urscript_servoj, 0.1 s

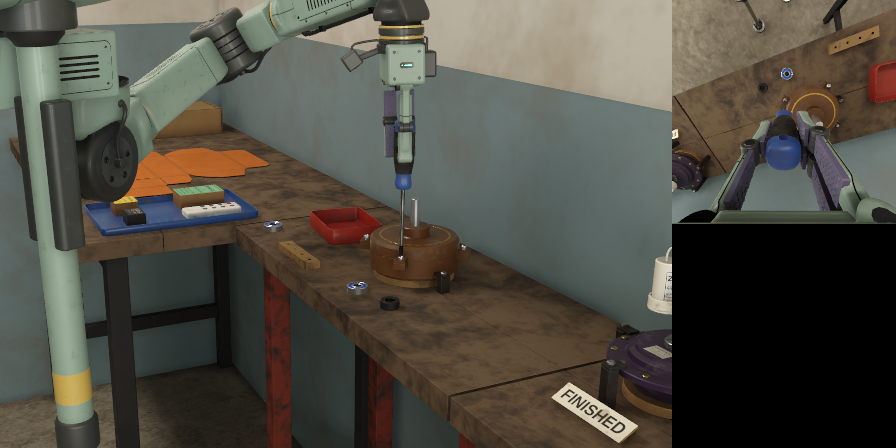R joints -21 108 67 103 67 105 131, 587 -259 1022, 1 -3 -100, 65 76 -2, 31. Torso joints 603. Base. Camera -400 -1068 1282, 69 66 -28, 69 -72 0
servoj([-0.3591, 1.8889, 1.1626, 1.8037, 1.1614, 1.8390, 2.2803])
rq_move(190)
set_torso([0.603])
set_base([0.000, 0.000, 0.0000])

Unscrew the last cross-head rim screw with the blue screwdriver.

servoj([-0.3639, 1.8964, 1.1794, 1.8169, 1.1631, 1.8211, 2.2025])
rq_move(209)
set_base([0.000, 0.000, -0.0001])
